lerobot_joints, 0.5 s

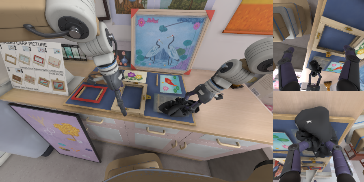R joints 128 69 -122 128 -63 14 -10, 336 -308 42, 12 32 -94, -94 33 0, 0, tips 0 -14 143, 0 2 143. L joints 124 0 -98 88 -71 30 5, 371 0 133, 0 -17 -98, 100 1 0, 126, tips 0 80 143, 0 -79 144. Torso joints 377. Base. Head -10 47. Camera 114 -16 445, 67 -11 -73, -17 -99 0
{"right_j1.pos": 128.2, "right_j2.pos": 68.9, "right_j3.pos": -121.7, "right_j4.pos": 128.5, "right_j5.pos": -63.2, "right_j6.pos": 13.5, "right_j7.pos": -9.9, "right_grip.pos": 0, "right_thumb_x.pos": 0.0, "right_thumb_y.pos": -14.1, "right_thumb_z.pos": 143.5, "right_index_x.pos": 0.0, "right_index_y.pos": 2.3, "right_index_z.pos": 143.1, "left_j1.pos": 124.2, "left_j2.pos": -0.1, "left_j3.pos": -98.3, "left_j4.pos": 88.4, "left_j5.pos": -70.8, "left_j6.pos": 30.2, "left_j7.pos": 4.7, "left_grip.pos": 100, "left_thumb_x.pos": 0.0, "left_thumb_y.pos": 79.8, "left_thumb_z.pos": 142.9, "left_index_x.pos": 0.0, "left_index_y.pos": -78.8, "left_index_z.pos": 143.7, "t1.pos": 376.6, "forward.pos": 0.0, "left.pos": 0.0, "turn_left.pos": 0.0, "pan.pos": -9.8, "tilt.pos": 47.0}

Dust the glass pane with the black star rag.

{"right_j1.pos": 121.1, "right_j2.pos": 53.0, "right_j3.pos": -115.9, "right_j4.pos": 133.3, "right_j5.pos": -56.4, "right_j6.pos": 6.0, "right_j7.pos": 9.5, "right_grip.pos": 0, "right_thumb_x.pos": 0.0, "right_thumb_y.pos": 10.0, "right_thumb_z.pos": 130.4, "right_index_x.pos": 0.0, "right_index_y.pos": -30.0, "right_index_z.pos": 119.3, "left_j1.pos": 124.2, "left_j2.pos": -0.2, "left_j3.pos": -98.5, "left_j4.pos": 88.1, "left_j5.pos": -70.8, "left_j6.pos": 30.3, "left_j7.pos": 4.5, "left_grip.pos": 100, "left_thumb_x.pos": 0.0, "left_thumb_y.pos": 79.8, "left_thumb_z.pos": 143.0, "left_index_x.pos": 0.0, "left_index_y.pos": -79.1, "left_index_z.pos": 143.6, "t1.pos": 376.7, "forward.pos": 0.0, "left.pos": 0.0, "turn_left.pos": 0.0, "pan.pos": -9.7, "tilt.pos": 47.0}
